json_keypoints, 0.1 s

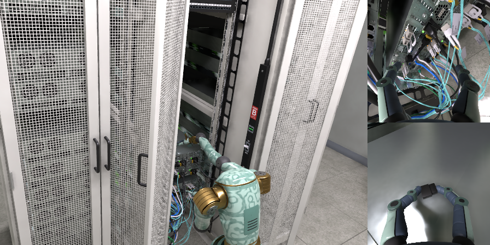R 751 -78 325, 72 50 -48, 57 -82 0, 18, tips 0 -15 96, 0 14 96. L 527 -46 73, 81 25 -54, -35 -53 -77, 79, tips 0 46 97, 0 -45 97. Camera -748 930 1283, 75 -52 -41, -54 -84 9
{"right": {"points": [664.9, -138.7, 382.3, 740.4, -62.6, 325.0, 762.4, -94.2, 324.9], "thumb": [0.0, -15.2, 96.4], "index": [0.0, 14.2, 96.1]}, "left": {"points": [429.8, -75.6, 137.4, 509.1, -72.3, 34.7, 544.0, -19.8, 111.2], "thumb": [0.0, 45.5, 96.7], "index": [0.0, -44.6, 96.6]}}

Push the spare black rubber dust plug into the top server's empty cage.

{"right": {"points": [664.9, -138.5, 386.8, 744.6, -68.5, 329.6, 758.1, -87.9, 329.6], "thumb": [0.0, -1.8, 91.5], "index": [0.0, -3.5, 89.2]}, "left": {"thumb": [0.0, 45.5, 96.8], "index": [0.0, -45.3, 97.0]}}
